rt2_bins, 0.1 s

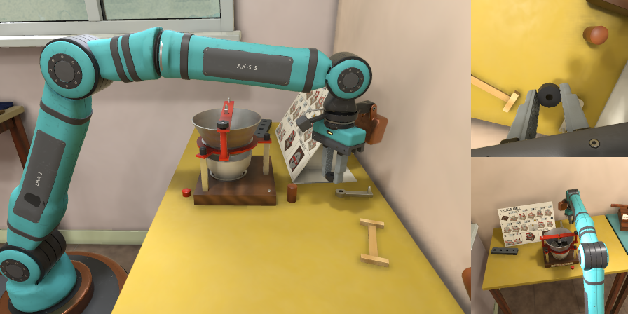R 461 -722 102, -1 0 -100, 47 88 0, 27. Base. Camera -187 -900 455, 74 51 -43, 56 -83 -2

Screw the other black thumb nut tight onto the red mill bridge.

0 129 135 148 128 128 141 198 128 128 128
